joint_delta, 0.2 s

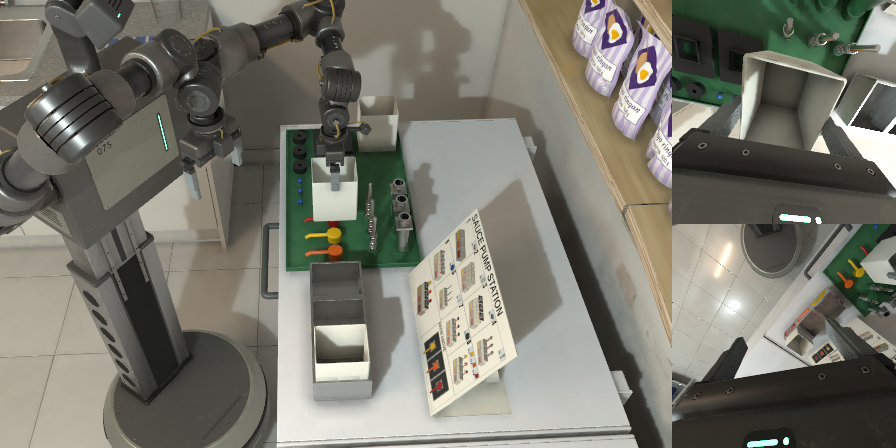R joints 136 -4 -87 112 -68 41 -145, 313 49 542, 0 0 -100, 0 100 0, 110. L joints 91 82 -111 131 -75 -13 -4, 302 469 224, 0 1 -100, 62 -79 0, 102. Torso joints 938. Base. Camera 1050 -587 1434, -39 55 -74, 82 58 0

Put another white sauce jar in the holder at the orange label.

R498501500503501498502500 L523398488508498512609495 T501 B500500500
